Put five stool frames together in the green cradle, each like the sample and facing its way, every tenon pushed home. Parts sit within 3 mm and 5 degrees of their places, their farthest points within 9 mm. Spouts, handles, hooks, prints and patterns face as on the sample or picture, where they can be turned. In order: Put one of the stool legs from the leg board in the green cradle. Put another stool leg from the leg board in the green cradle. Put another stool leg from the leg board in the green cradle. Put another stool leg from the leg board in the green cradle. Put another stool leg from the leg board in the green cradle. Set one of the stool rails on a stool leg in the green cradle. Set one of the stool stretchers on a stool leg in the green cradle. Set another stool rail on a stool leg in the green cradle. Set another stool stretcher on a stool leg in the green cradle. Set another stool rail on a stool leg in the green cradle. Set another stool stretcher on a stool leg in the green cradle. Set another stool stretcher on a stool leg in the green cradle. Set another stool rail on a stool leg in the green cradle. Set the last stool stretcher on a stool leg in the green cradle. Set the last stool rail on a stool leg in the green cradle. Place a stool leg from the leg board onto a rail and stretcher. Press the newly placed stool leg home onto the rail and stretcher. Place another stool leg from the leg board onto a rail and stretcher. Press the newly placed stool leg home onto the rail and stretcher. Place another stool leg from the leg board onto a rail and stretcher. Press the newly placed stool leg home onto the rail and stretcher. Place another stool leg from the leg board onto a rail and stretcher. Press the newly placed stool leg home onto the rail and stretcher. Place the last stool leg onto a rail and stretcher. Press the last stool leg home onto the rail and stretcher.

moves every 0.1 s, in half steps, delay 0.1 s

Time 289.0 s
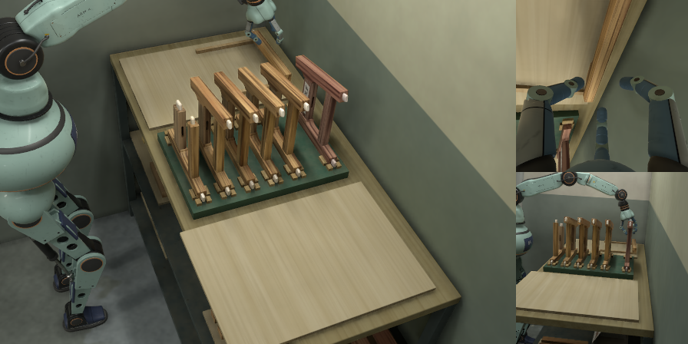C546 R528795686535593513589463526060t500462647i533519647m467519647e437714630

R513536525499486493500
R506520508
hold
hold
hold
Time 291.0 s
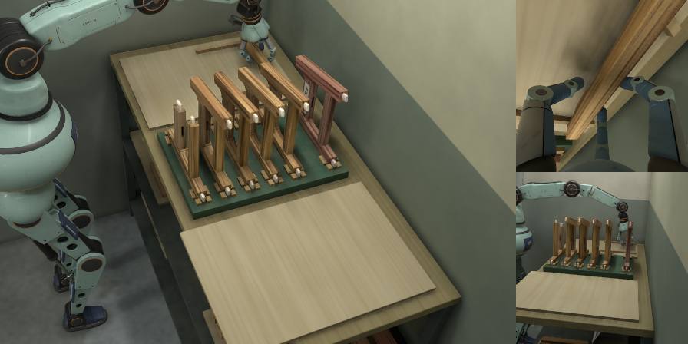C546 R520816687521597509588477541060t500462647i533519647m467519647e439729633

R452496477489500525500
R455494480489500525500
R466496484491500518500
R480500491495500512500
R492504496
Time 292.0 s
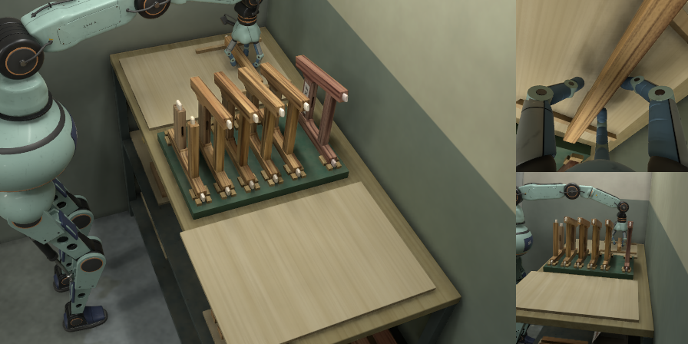C546 R508818682500600500591500542060t500462647i533519647m467519647e439732633

hold
Rt500506500i495497500m506497500
Rt500512500i489494500m511494500
Rt500512500m511494500
Rt500512500i489494500m511493500
Rt500506500i495497500m505497500
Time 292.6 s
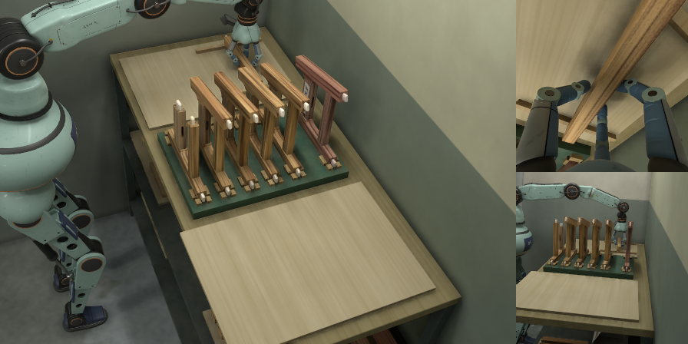C546 R508818682500600500591500542039t500473647i524514647m477514647e439733633

Rt500509496i489493495m511493494
Rt500520489i477485485m524484484
Rt500530482i467478474m533478473
Rt500531481i475480479m525480479
Rt500533481i480481482m520480482
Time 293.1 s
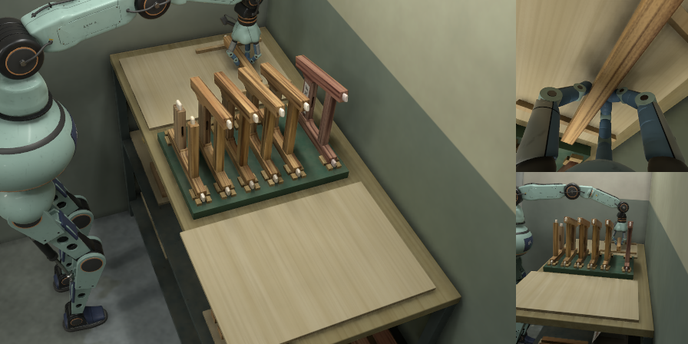C546 R508818682500600500591500542017t500475646i506511640m494511640e439733633

Rt500532482i481481483m519480483
Ri481480483
hold
R500496500i480480481m520480481
R500478500
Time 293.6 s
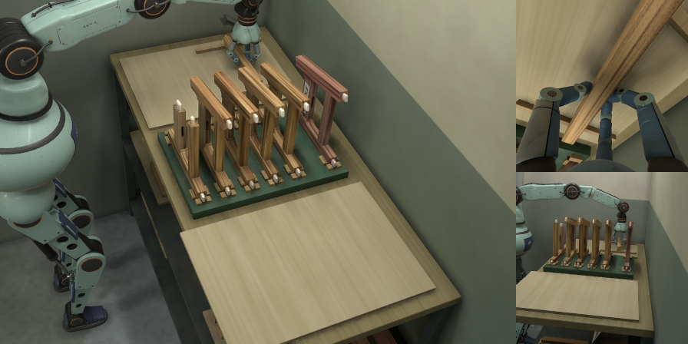C546 R508818682500600500591500542017t500476646i506511641m495512641e439733633

R499456496
R491436479497510503500
R483424457495524504500
R472418432493546504500
R463418411491566502500
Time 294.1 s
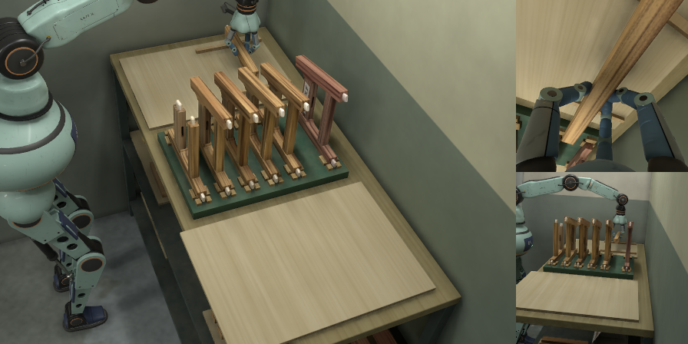C546 R506803675499600498595502530017t500476646i506511641m495512641e438719630

R460422401492578499500
R459426397492582496500
R459430394493582495500
R458432392495582494500
R458436389495584491500
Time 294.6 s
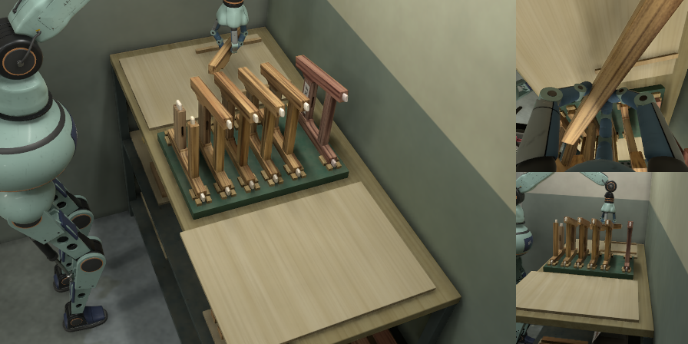C546 R496783648499600493591498459017t500476646i506511641m495512641e428687616

R457440388495586488500
R458444387497584487500
R458446387498584488500
R457450385500586487500
R457452382500588484500
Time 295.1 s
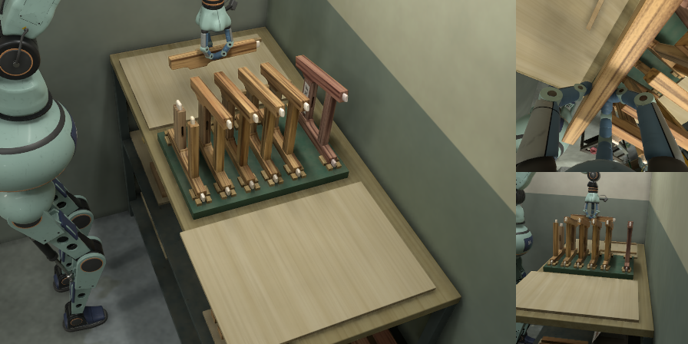C546 R485768618504600491535490407017t500476646i506511641m495512641e411666599

R456456381500586482500
R457462382502586480500
R459466381502588480500
R460470380502588480500
R460476380502588480500
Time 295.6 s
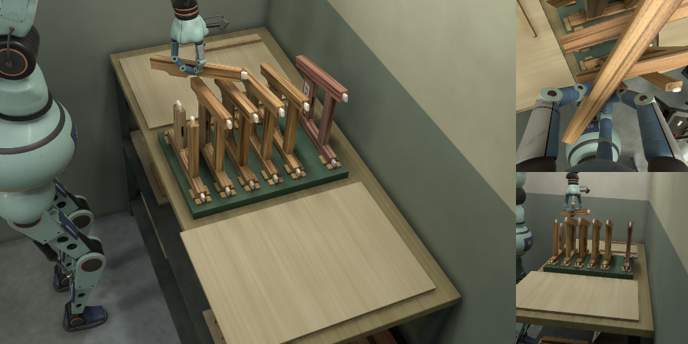C546 R473757586513598487455494411017t500476646i506511641m495512641e390655587

R461482384503584482500
R467494395501572486500
R476504408501556492500
R486514436500534497500
R495518463498516501500
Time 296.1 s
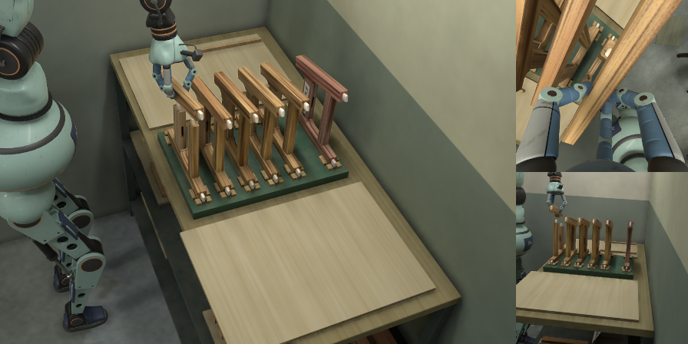C546 R465755558515597481410505456017t500476646i506511641m495512641e380652583

R500514484497506503500
hold
hold
hold
hold
R507504521500502500500
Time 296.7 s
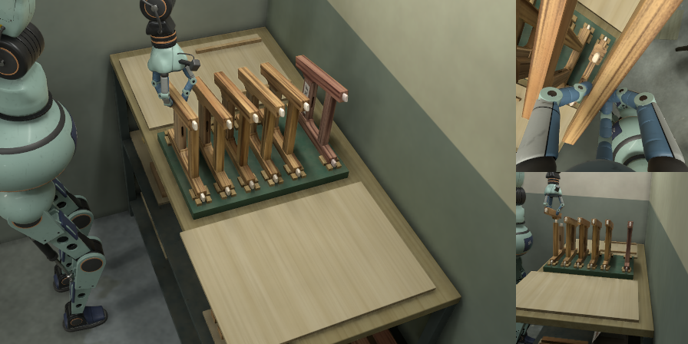C546 R465758555513597479409504460017t500476646i506511641m495512641e382652582

R515510540500502503500
R519518544498502504500
R518522537500502503500
R511520519
R503516503
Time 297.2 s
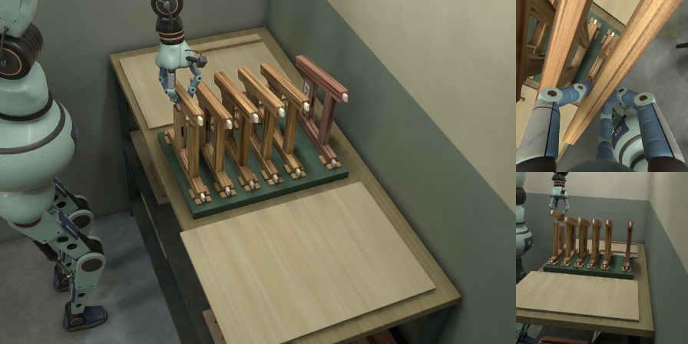C546 R468761563511597478408502461017t500476646i506511641m495512641e387654583

R500512497
R500510497
R500508497
R500508497
hold
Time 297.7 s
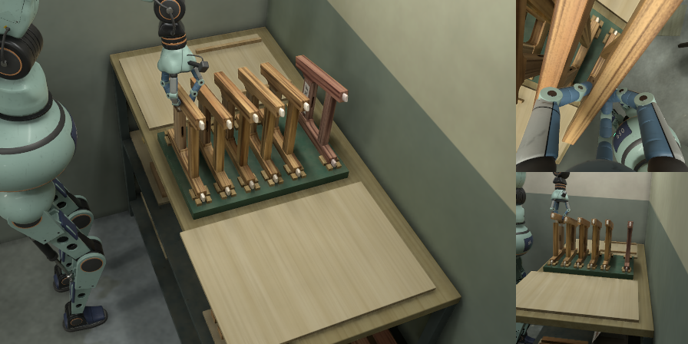C546 R468765563511597478408502461017t500476646i506511641m495512641e390654583

hold
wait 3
Rt500517493i489490492m511490492
Rt500501500i499500500m501500500
R499500498t500498500i502501500m498501500
Rt500496500i503502500m497502500
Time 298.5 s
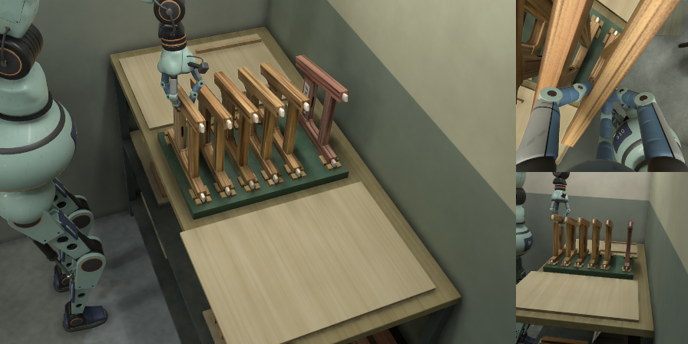C546 R468765563511597479408502461019t500475646i506512641m495512641e390654583

R499498496498500501500t500490499i513505502m486505502
R501498494500498503500t500483500i520508504m479508504
R499500493500498503500t500489500i520506504m479506504
R499502493t500497500i515503503m485503503
R497518490498500501500t500502500m491501502
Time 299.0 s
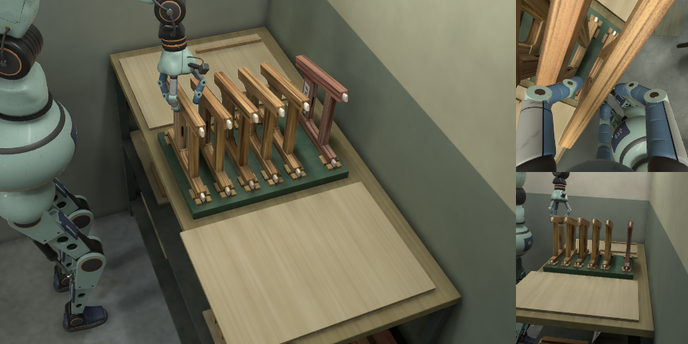C546 R468765562510597478408500461052t500459646i524519645m476519645e390655582

R495538488i505500501m495500501
R500560484
R506572482m498500500
R509566485
R510552490
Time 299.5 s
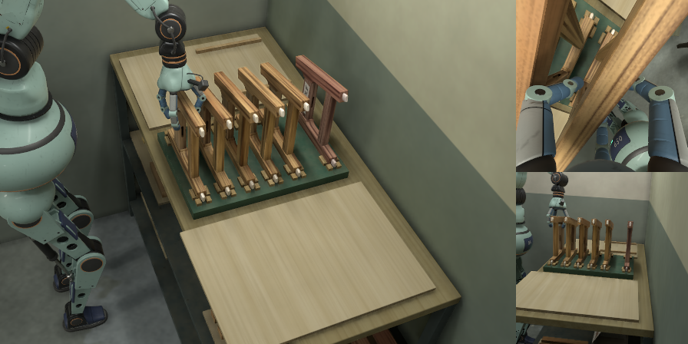C546 R468777558509597478408499461061t500461646i533519647m467519646e398657581

R506536495
R503524500
R500522500
R499526498
R500528497
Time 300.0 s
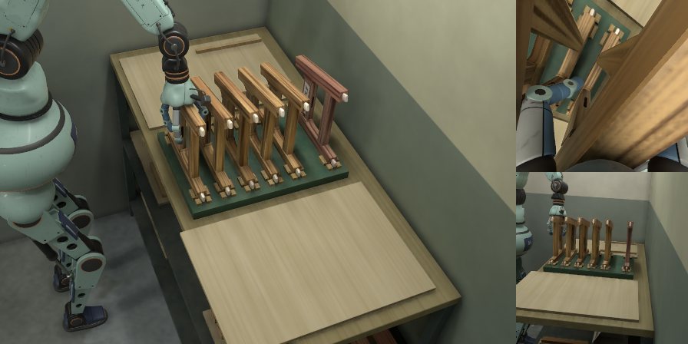C546 R469786557509597479408500460062t500461646i533519647m466520646e405661580

R500528500
R499534498
R500540497
R497542497
R499540496
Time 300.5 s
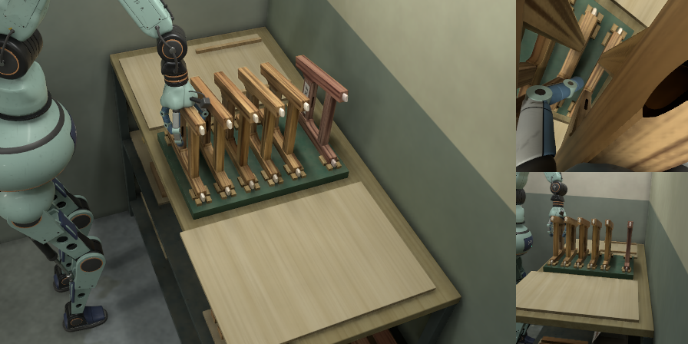C546 R470787557511597480408502460062t500461646i533519647m466520646e406661579

R499530496
R499518496
R499506496
R497490497
R493464504
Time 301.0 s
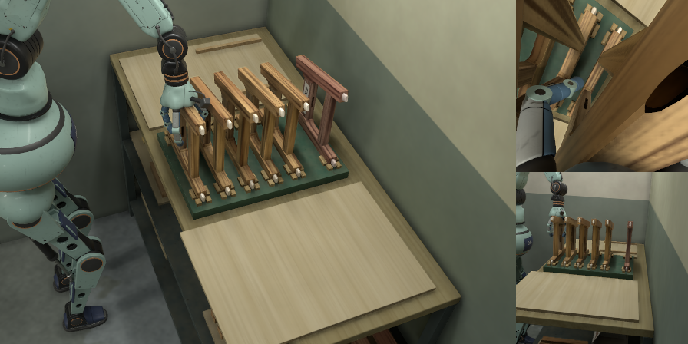C546 R470787557510597479408501460062t500461646i533519647m466520646e406661579

R488436510
R490418519
R498416523
R501428520
R500450513
